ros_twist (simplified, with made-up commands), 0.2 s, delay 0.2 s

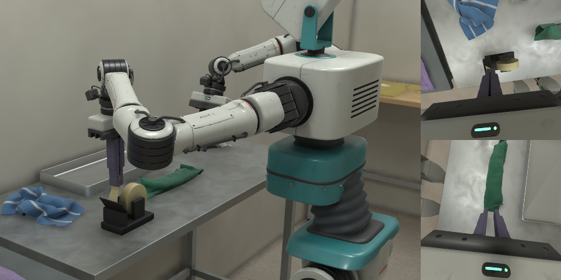R 478 -101 906, 0 38 -93, 100 1 0, 18. L 389 372 951, 0 -2 -100, 1 -100 2, 2. Base. Camera -536 1354 1446, 53 -80 -28, -82 -56 3

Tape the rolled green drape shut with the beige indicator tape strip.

right_twist: {linear: {x: 0.000, y: 0.000, z: 0.000}, angular: {x: 0.00, y: 0.00, z: 0.00}}
right_gripper: {position: 0.018}
left_twist: {linear: {x: 0.001, y: -0.001, z: 0.019}, angular: {x: 0.03, y: -0.01, z: 0.01}}
left_gripper: {position: 0.000}
cmd_vel: {linear: {x: 0.000, y: 0.000}, angular: {z: 0.00}}
